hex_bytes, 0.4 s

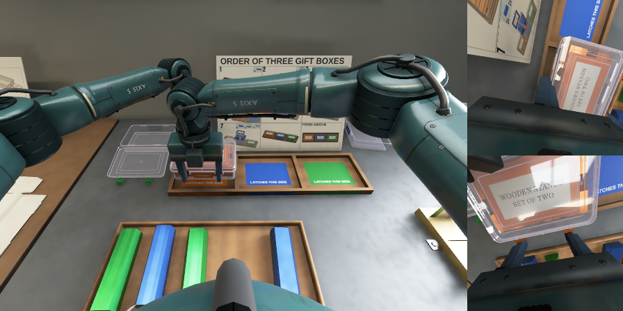R -79 388 342, 1 100 1, 100 -1 0, 74. L -79 389 485, 28 96 1, 0 1 -100, 0. Base. Head 0 43. Camera 478, 0 68 73, 100 0 0

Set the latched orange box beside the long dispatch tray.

83F7C39717E482B7C553A75B7A992E84D83E7EAFF4800800800800800
